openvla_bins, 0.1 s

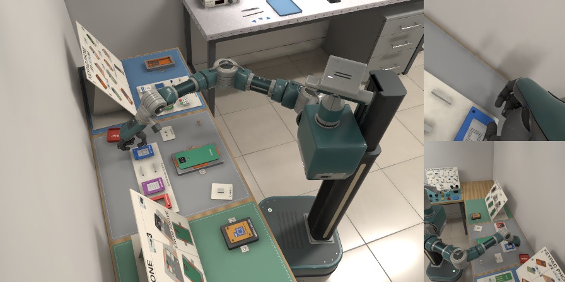R -299 29 1363, -1 66 75, -94 25 -23, 15, tips 17 26 106, 17 68 108, 6 44 74, -10 41 66, -22 39 60. Base. Camera 1094, 1 -65 -76

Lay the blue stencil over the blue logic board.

128 128 128 128 128 128 38 128 128 128 128 128 128 128 128 128 128 128 128 128 128 128 128 128 128
